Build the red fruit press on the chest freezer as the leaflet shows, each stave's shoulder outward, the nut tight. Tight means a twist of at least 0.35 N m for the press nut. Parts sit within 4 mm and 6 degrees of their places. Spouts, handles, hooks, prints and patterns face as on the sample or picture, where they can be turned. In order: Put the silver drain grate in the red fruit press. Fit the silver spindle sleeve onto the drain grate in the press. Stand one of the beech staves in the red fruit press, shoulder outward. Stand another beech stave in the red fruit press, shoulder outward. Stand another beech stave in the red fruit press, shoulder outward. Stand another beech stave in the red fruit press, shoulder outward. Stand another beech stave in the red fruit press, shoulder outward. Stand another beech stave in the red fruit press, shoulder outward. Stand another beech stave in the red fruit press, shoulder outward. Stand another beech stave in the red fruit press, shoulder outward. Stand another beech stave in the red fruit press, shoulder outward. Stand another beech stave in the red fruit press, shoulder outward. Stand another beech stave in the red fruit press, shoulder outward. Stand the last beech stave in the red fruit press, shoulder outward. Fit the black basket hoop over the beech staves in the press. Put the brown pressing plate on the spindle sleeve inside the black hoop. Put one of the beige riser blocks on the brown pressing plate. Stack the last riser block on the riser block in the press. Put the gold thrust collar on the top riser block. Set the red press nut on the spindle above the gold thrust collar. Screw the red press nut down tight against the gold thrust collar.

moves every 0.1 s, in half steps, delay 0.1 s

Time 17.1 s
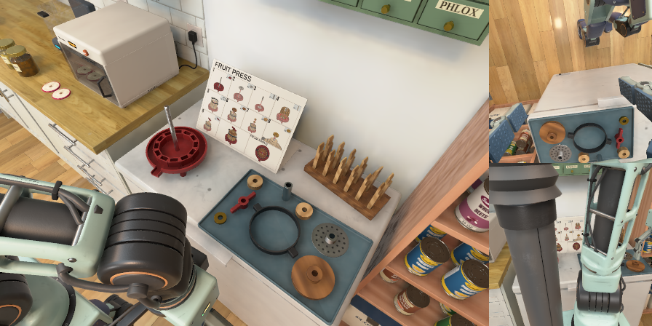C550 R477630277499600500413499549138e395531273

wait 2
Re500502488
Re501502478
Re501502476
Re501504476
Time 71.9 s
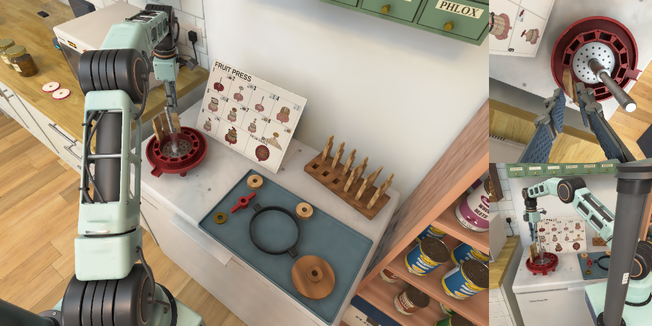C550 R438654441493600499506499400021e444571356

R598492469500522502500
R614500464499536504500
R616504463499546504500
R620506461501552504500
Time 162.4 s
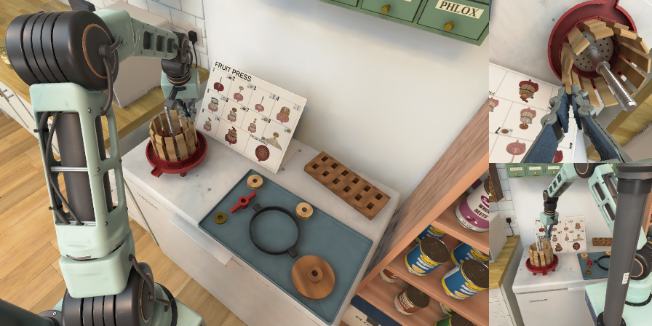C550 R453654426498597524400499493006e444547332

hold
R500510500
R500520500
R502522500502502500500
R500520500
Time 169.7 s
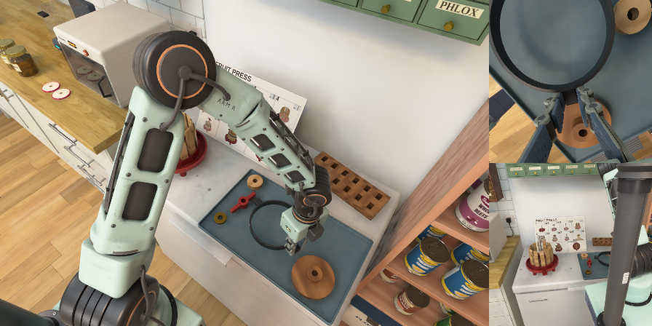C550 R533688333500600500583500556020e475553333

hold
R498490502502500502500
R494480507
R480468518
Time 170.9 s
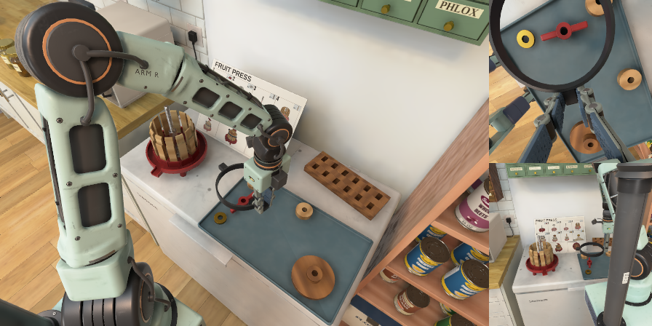C550 R509666356500600499574500568020e449541323

R421436576502482502500
R422434580502482502500
R425436578502482502500
R426436583502482502500
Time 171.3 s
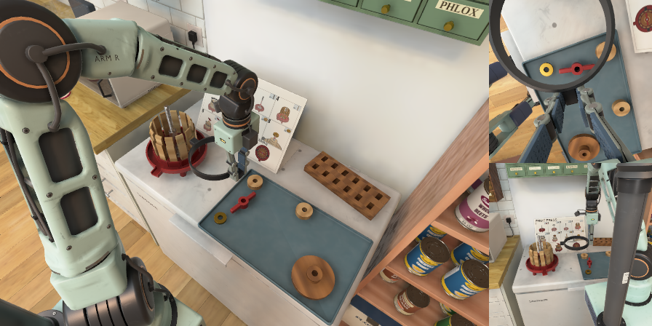C550 R492652373500600499564501577020e441538316

R425436585502482500500e470510514
R430438584502484500500e471516523
R430440584502484502500
R434448580504486503500
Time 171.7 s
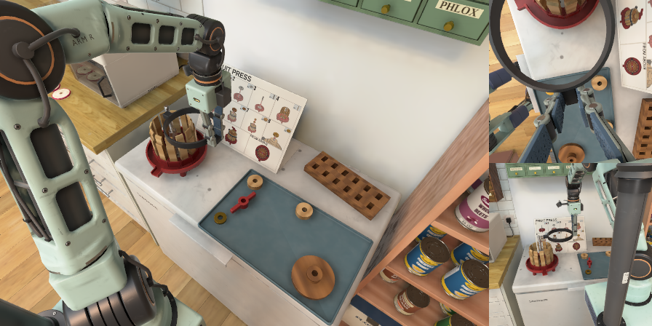C550 R476638391501600499553500585020e435540319

R437460579504488503500
R445486566
R456516554502498502500
R467550542
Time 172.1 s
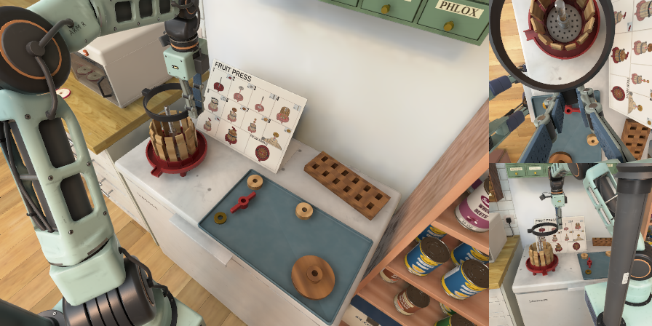C550 R463630408500600500546500589020e431546328

R475576532
R486582518
R494572507
R498552502
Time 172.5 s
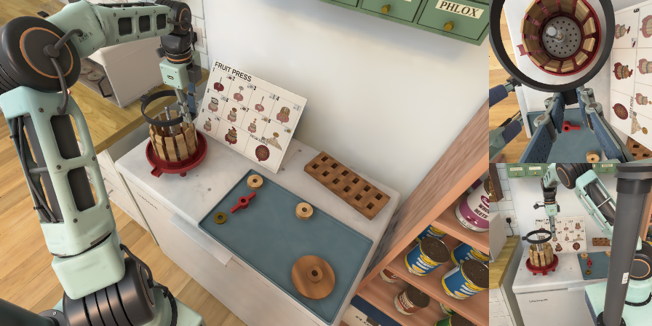C550 R457644416500600499545500589020e428552336

R498532502
R500512500
hold
hold
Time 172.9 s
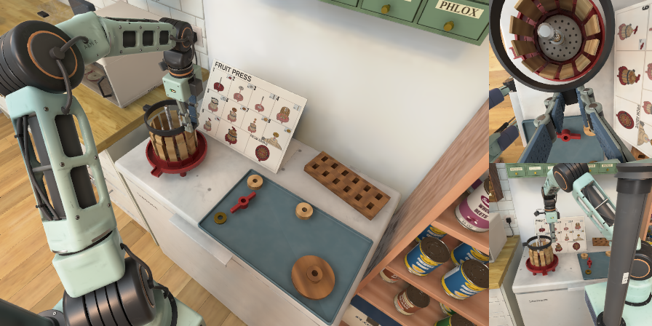C550 R457653416500600500545500589020e427555338

hold
R498510498
R498522498
R500526500
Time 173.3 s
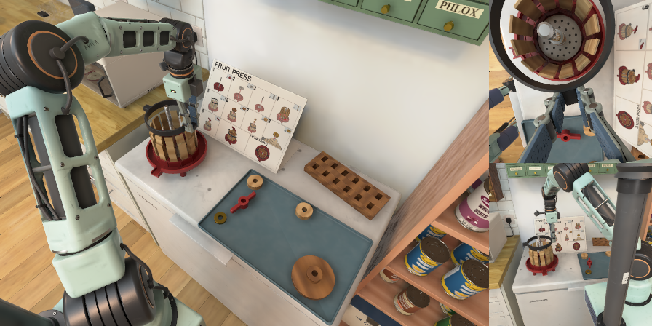C550 R457653416500600500545500589020e427555338

R500522500
R500522500
R500526500e492510509
R500528500
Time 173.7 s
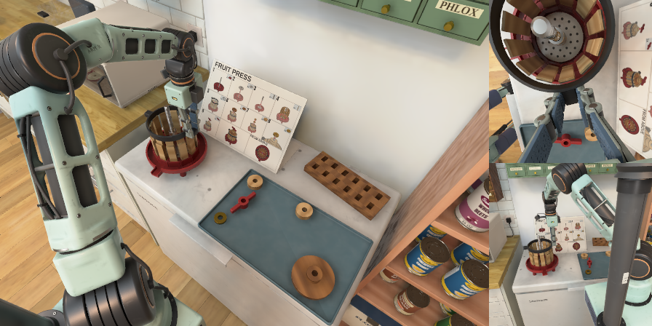C550 R457659416500600500545500589020e427556340

R500522500
R500512500
hold
hold
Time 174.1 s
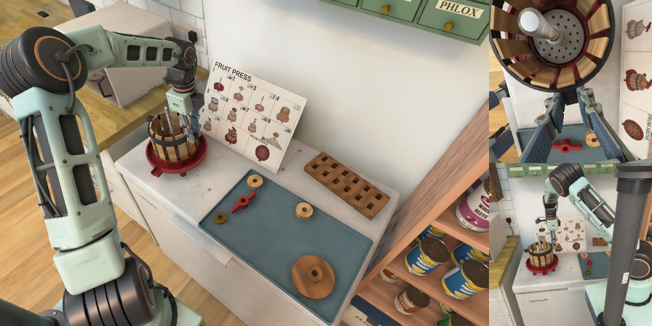C550 R457664416500600500545500589020e426558342

hold
R500498500500498500511
hold
hold
R500500498
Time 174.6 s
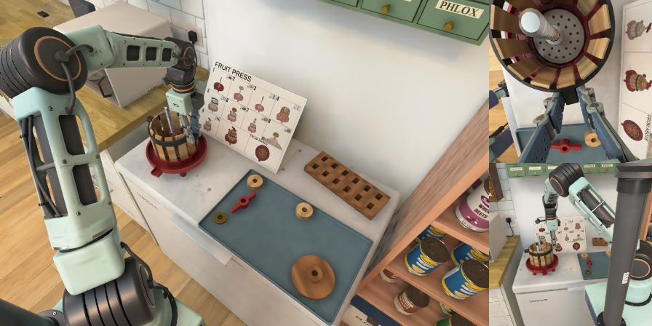C550 R457664416500600500545500589027e425558342

R500494498
R500480500
R505470497
R512470492
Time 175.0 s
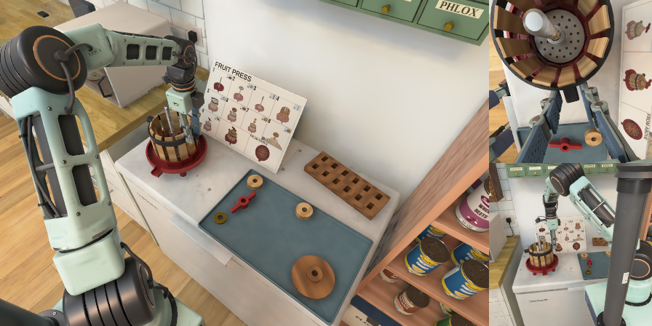C550 R457662415500600500545500589031e426558341

R529480477
R556494458
R577508444
R591520433
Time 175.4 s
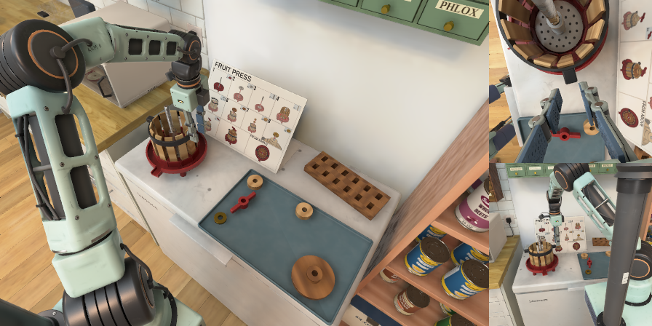C550 R463658410500600500545500590032e429553337

R593524427
R594524421
R591526417
R587526416e537488489
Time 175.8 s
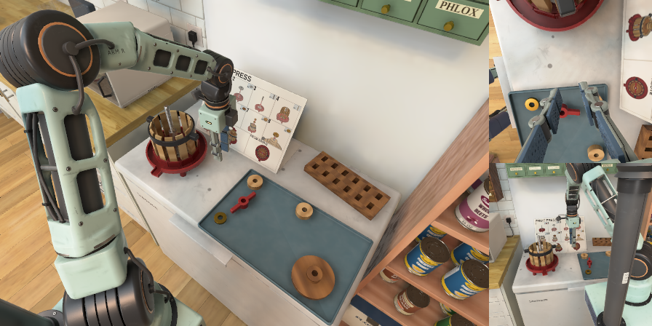C550 R486664392499600501545500590032e440547332

R581526413498500500525e537492491
R578526410e541492490
R579526406e545492489
R577526406e547494491
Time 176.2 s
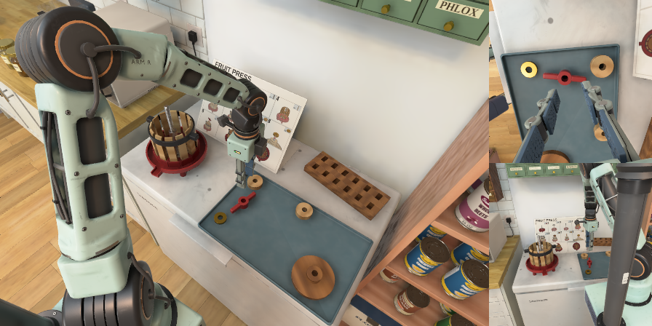C550 R501669375499600500544500590045e447546330

R577526404e550498494
R574524407
R575526405
R575526405
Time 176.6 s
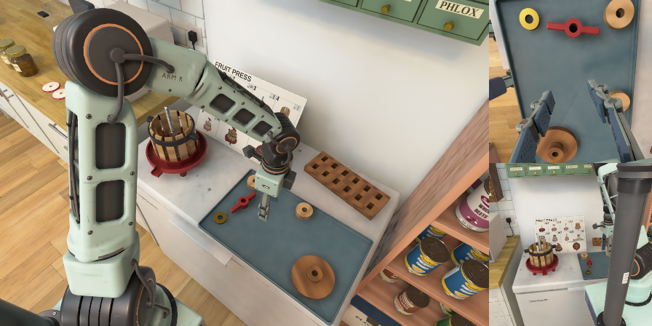C550 R517674353499600501545500590057e459545328

R577526404
R575526405
R572524409
R566522418
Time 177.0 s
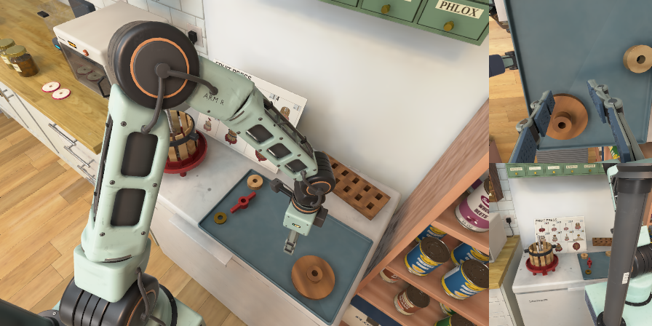C550 R533680332499600501544500590057e474547326

R552518435
R536512456
R517504479
R506502491
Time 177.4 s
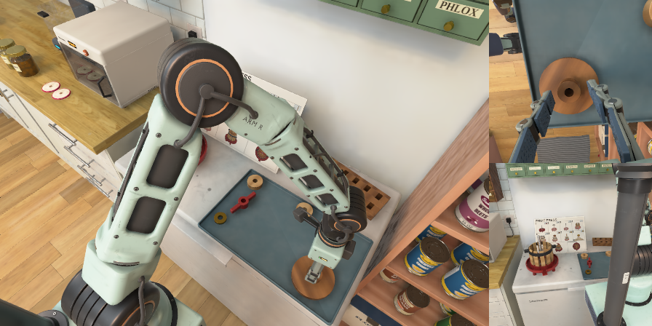C550 R545684318499600501545500590057e485550323

hold
hold
hold
R500508500
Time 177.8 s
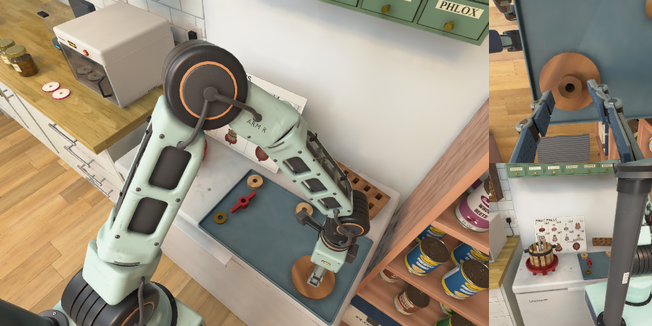C550 R545684317499600500545500590057e486550323

R500520500
R500530500e515520517
R500532500e515520517
R500528500e517516508
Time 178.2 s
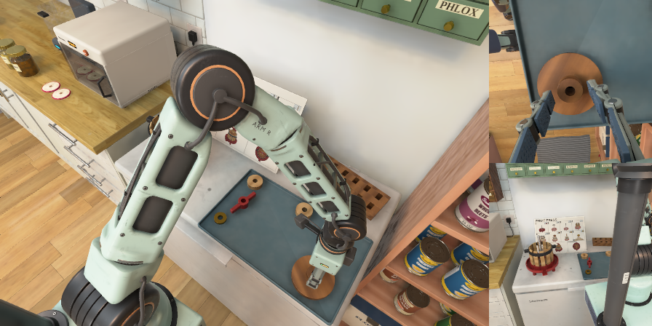C550 R545690317499600500545500590057e489554326

R500520500500502500500e514510503
R500512500e508506502
Re502502500
hold
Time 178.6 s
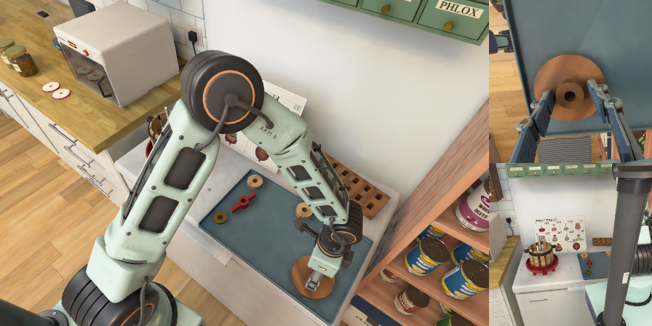C550 R545693317499600500545500589057e491555326

R500498500500500500460
R500500500500500500460
R500500500500500500460
R500500500500500500460
R500500500500500500490
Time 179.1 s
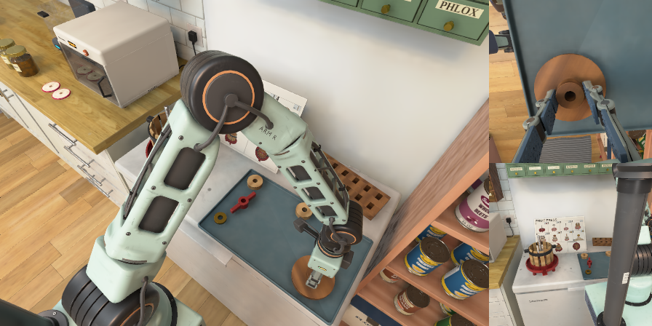C550 R545693317499600500545500589041e491555326

R500500500500500500490
R500500500500500500490
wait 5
R500488500
R497474504
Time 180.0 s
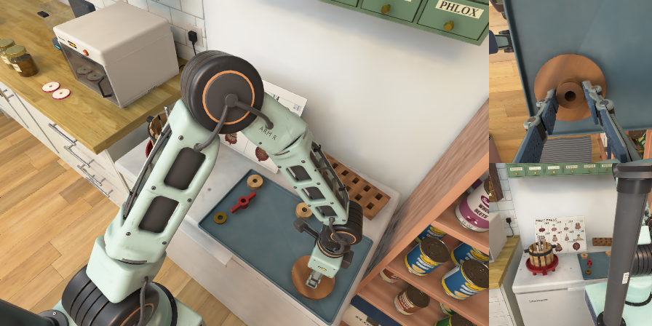C550 R545693317499600500545500589041e491555326

R485462515
R469458530
R447452550
R431450567500498502500
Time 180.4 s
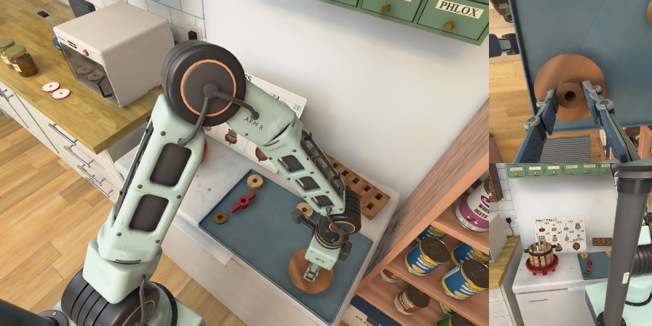C550 R542686320499600500545500589041e484551325

R421450576
R419452577
R418454579
R418454579500498502500
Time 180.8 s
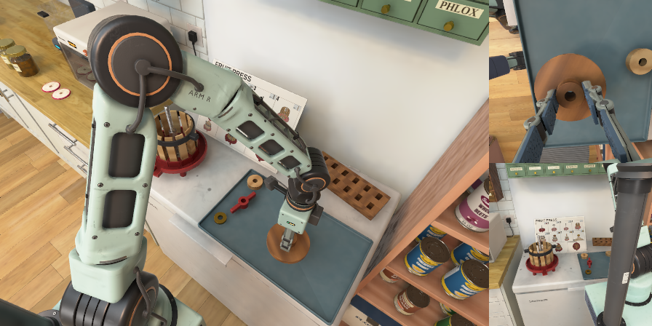C550 R526675336499600500545500590041e465543323

R416452581
R419454577
R418454579
R420454582502498500500
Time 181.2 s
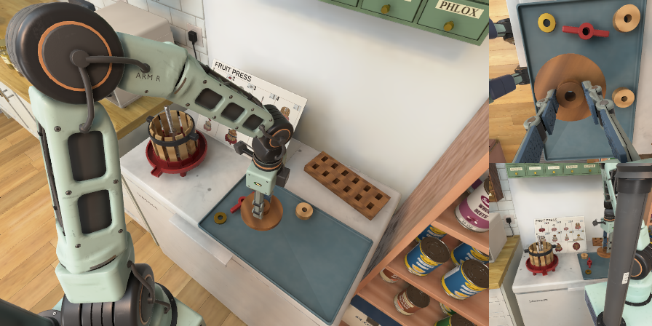C550 R508664354499600499544501590041e451539318

R418454579e459498490
R418452579e462500496
R416452581
R416452581500498502500
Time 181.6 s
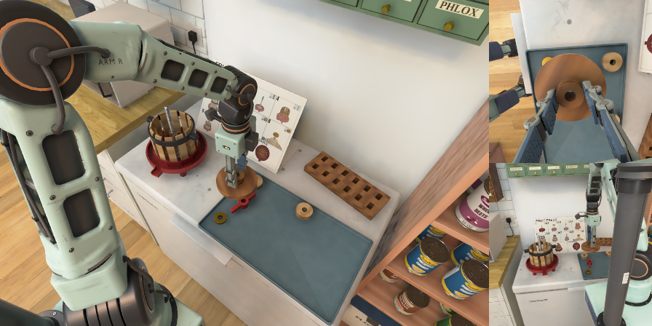C550 R491654371499600499543501590041e442538315

R418452581
R420454580
R418454581502498500500
R416454581
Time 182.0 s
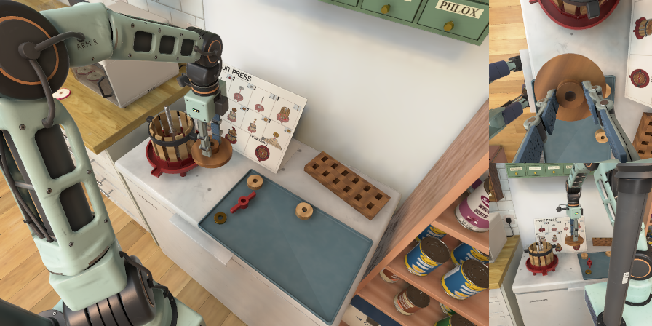C550 R473644389499600499542502591041e436540319

R416452579
R418452581
R418456581502498502500e470538547
R420462580
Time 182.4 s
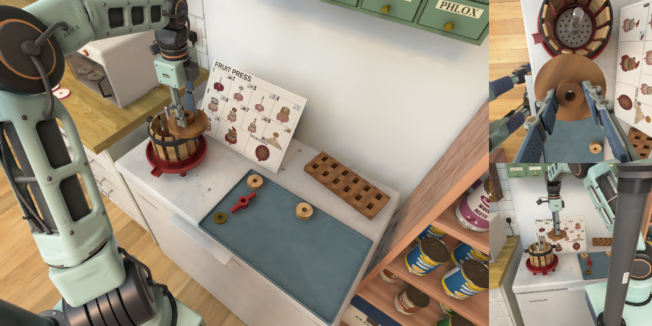C550 R455633407500600499541501591041e429545326

R426476573502498500500
R441492559
R461508539
R482518519
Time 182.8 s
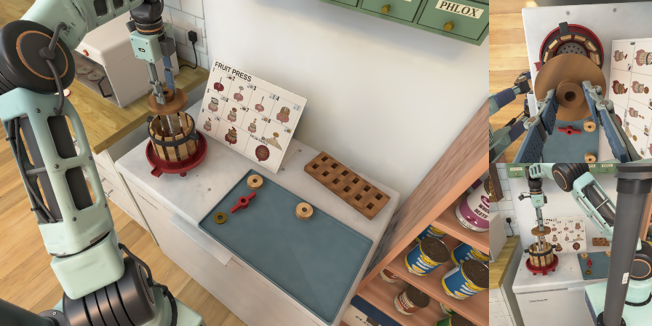C550 R438628424500600499540501592041e424556339

R495512505
hold
hold
R502510500
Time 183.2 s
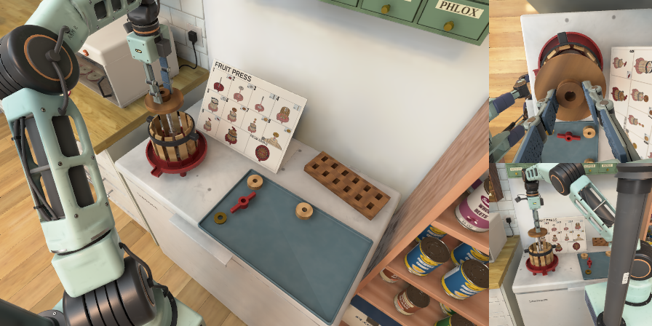C550 R437630425499600500540501591041e424556339

R504520503
R502522502
R502522500
R500530498
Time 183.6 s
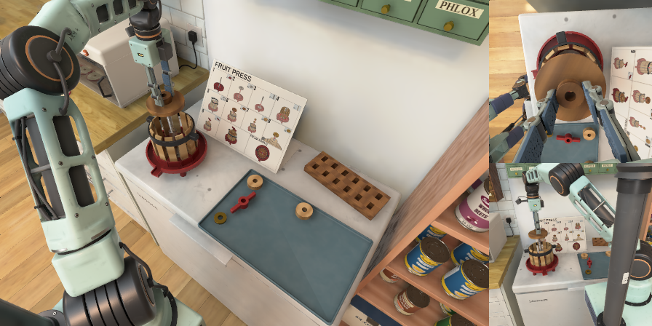C550 R438634426499600500540501591041e424557340

R500544500500500498500
R500562502
R500576500
R500576500
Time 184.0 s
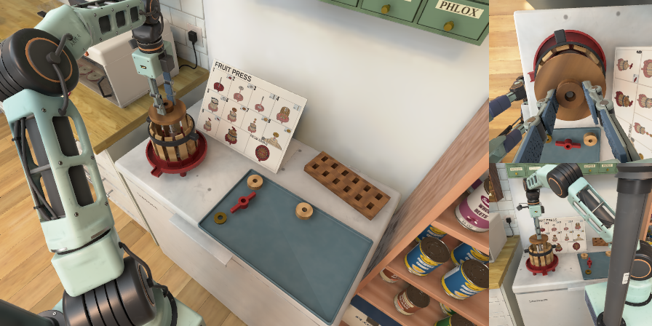C550 R437644426500600499540501591041e422559341

R500566500
R500548500
R500528500e492512509
R500512500
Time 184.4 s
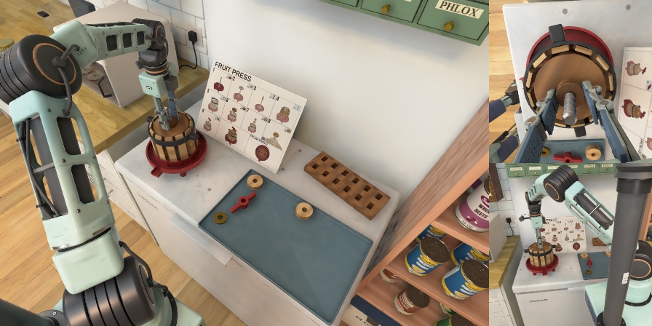C550 R437659426500600499541501591041e420563344

hold
hold
hold
R500500500500500500514
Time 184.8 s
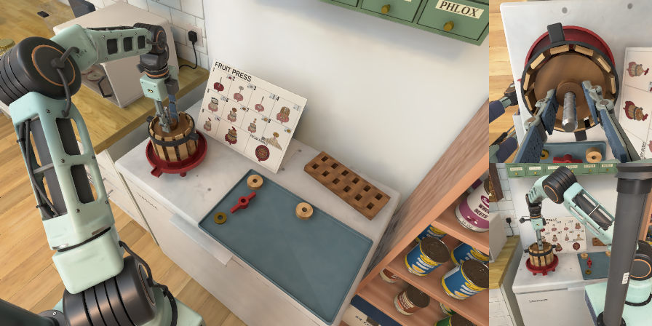C550 R437660426500600500540500591041e420563344

hold
hold
hold
hold
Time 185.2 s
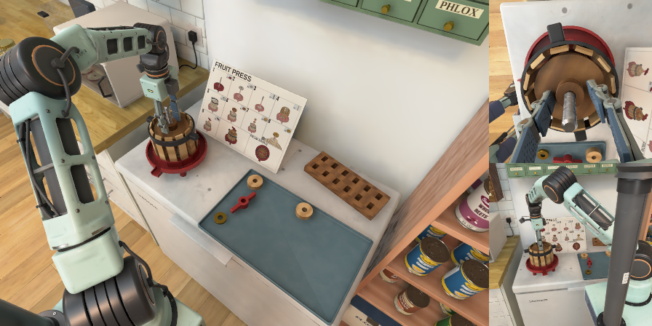C550 R437660426500600500540500591055e420563344

hold
R500492500
R500476500
R507460497
R518448491
R541456480500502500500
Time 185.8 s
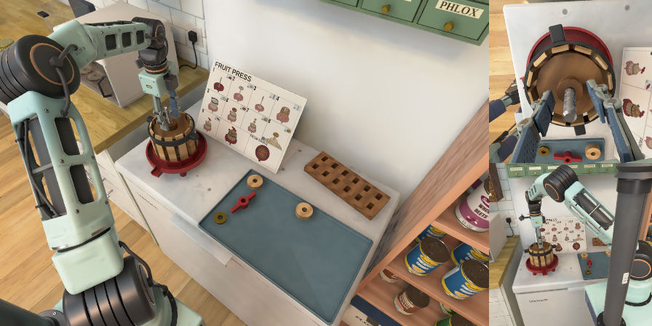C550 R438655425500600500540500591055e421562343

R566482469500504500500
R586518459498506502500
R597544455498508502500
R604558452500508500513
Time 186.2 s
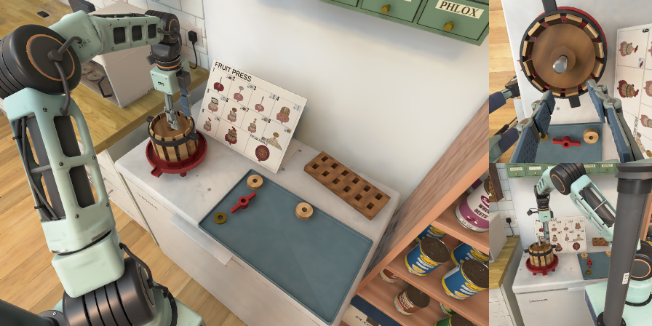C550 R451651419499600499543501590055e426556339

R606560452500508500500e529500510
R605560454500508500500
R607562459498506498500
R609562457498506498500
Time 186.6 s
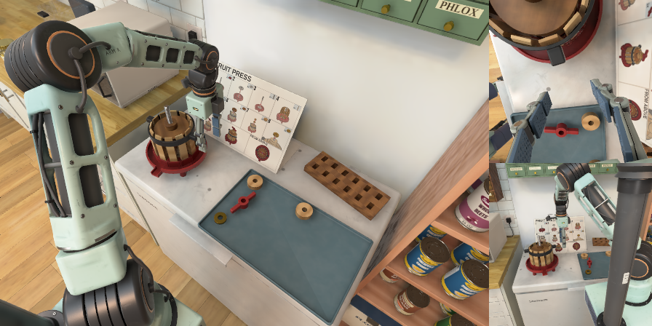C550 R473664408498600500548501587068e434556341

R606560461500508498500
R599558463500508500500
R593558466500508500500
R573552472
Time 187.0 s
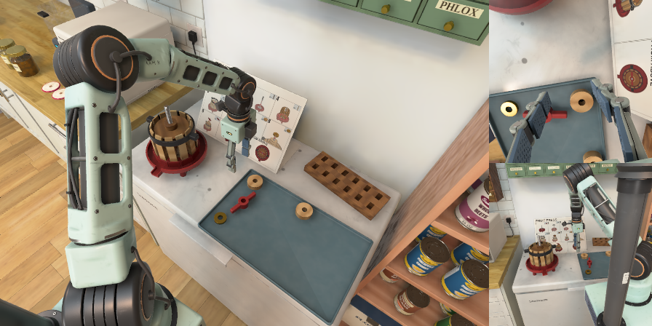C550 R496678399499600499553502585068e446560347

R542536484500502498500
R520520492500502498500
hold
R500502500
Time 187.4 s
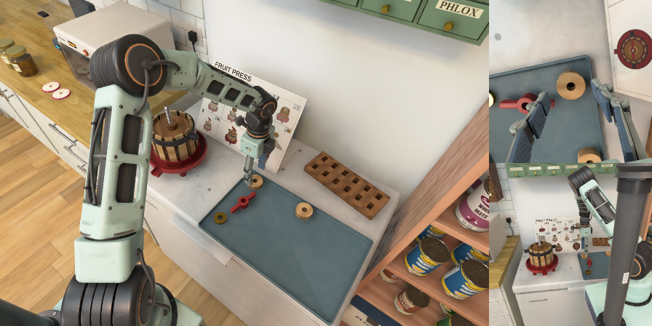C550 R507686395499600499555501583068e453564351

hold
hold
R498508500
R498518500
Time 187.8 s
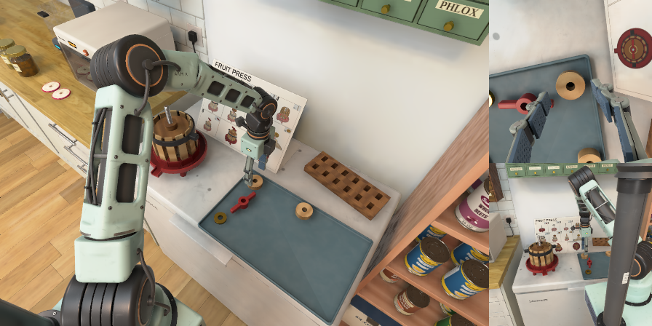C550 R507686395499600499556501583068e453564351

R500528502500500498500
R500532500
R500528500
R502520500
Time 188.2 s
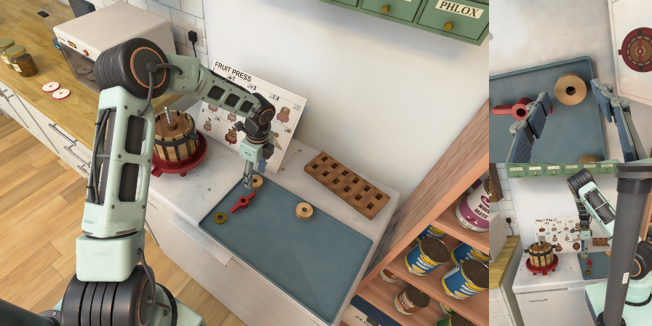C550 R507693395500600499555501583068e454568353

R500510500
hold
R500500500
R500500500500500500460
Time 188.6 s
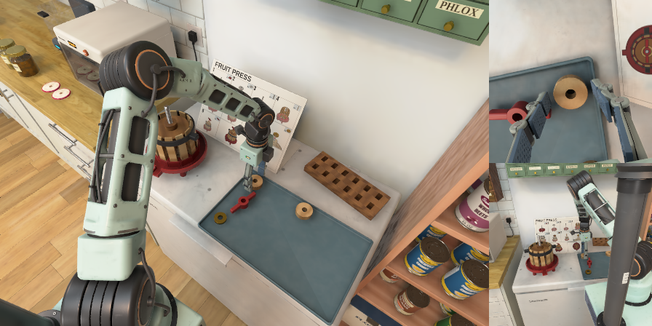C550 R507695395500600499556501583068e454568354

R500500500500500500460
R500500500500500500460
R500500500500500500460
R500500500500502500460
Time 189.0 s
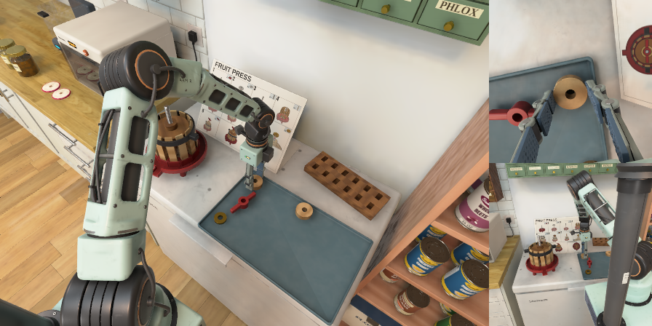C550 R507695395500600499555501583051e454568354

R500500500500502500490
R500500500500500500490
R500500500500500500490
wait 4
R500486500
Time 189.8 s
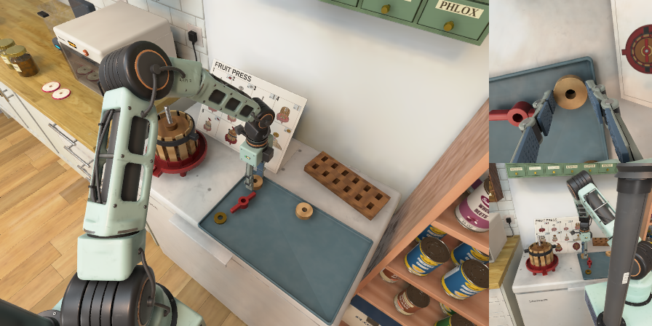C550 R507695395500600499556501583051e454568354

R498468502
R485444505500498500500e477474481
R469424512e464466474
R447412522500498500500e455462468
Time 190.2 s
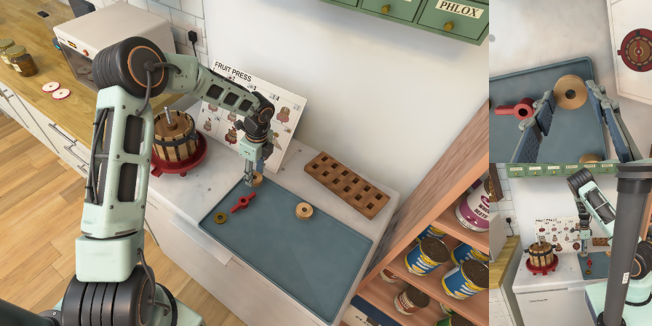C550 R506688395500600500556500583051e452565351

R428412530
R415418536498496502500
R411426535498496502500
R410426539500496500500
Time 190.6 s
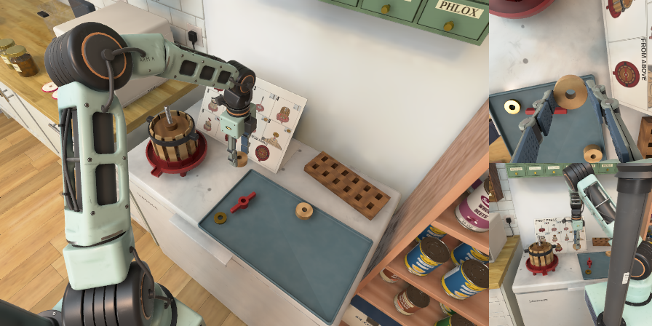C550 R491669401500600500554501584051e441557344

R408426538500496500500
R408426538500496502500
R410430539500496502500
R406428538500496502500
